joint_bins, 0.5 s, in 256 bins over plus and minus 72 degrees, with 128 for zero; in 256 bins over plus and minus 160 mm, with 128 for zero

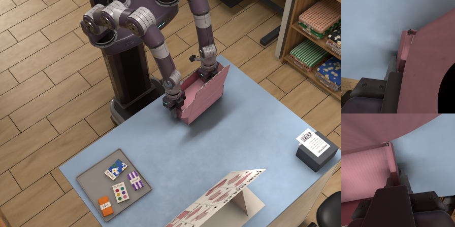R joints -10 53 5 101 -14 17 18, 487 -130 35, 9 -6 -99, 9 -99 6, 15. L joints -13 51 8 102 -6 13 24, 471 96 30, 9 0 -100, 9 -100 1, 13. Torso joints 747. Base. Camera 1338 -720 1584, -46 31 -83, 63 77 -7

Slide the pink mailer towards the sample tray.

128 127 126 129 129 129 127 31 128 126 128 129 129 129 127 18 137 128 128 128
